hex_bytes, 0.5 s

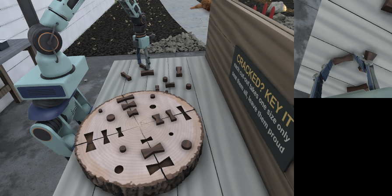R -68 540 1118, 0 100 0, 60 0 -80, 86. Base. Camera 574, -5 59 80, 100 8 0

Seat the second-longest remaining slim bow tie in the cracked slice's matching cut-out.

7FD800808800800800AB9800800800
